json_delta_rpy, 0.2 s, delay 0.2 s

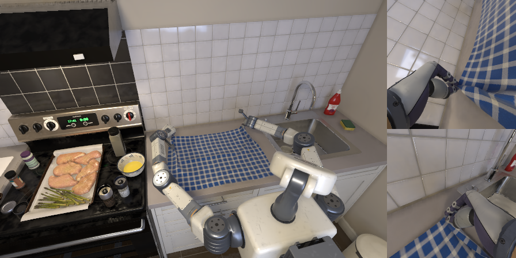R 832 -239 968, 48 22 -85, 54 -84 9, 0, tips 14 36 126, 24 49 125, 7 52 127, -10 43 56, -22 42 51. L 845 298 968, 55 0 -83, -54 77 -36, 0, tips 14 -38 125, 25 -49 125, 7 -52 126, -10 -43 56, -22 -42 51. Base. Camera -242 367 1878, 77 -16 -62, -22 -97 -2

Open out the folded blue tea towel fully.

{"right": {"grip": 0.35, "thumb": {"thumb_x": -0.8, "thumb_y": -12.2, "thumb_z": -0.4}, "index": {"index_x": -1.0, "index_y": 8.0, "index_z": -2.1}, "middle": {"middle_x": -0.4, "middle_y": 11.0, "middle_z": -0.7}, "ring": {"ring_x": 0.1, "ring_y": -1.2, "ring_z": 3.1}, "little": {"little_x": 0.0, "little_y": -0.9, "little_z": 3.1}}, "left": {"grip": 0.37, "thumb": {"thumb_x": 0.1, "thumb_y": 13.6, "thumb_z": 0.3}, "index": {"index_x": -1.7, "index_y": -12.4, "index_z": -0.8}, "middle": {"middle_x": -0.5, "middle_y": -11.4, "middle_z": 0.1}, "ring": {"ring_x": 0.1, "ring_y": 1.2, "ring_z": 3.1}, "little": {"little_x": -1.0, "little_y": 0.8, "little_z": 3.2}}}
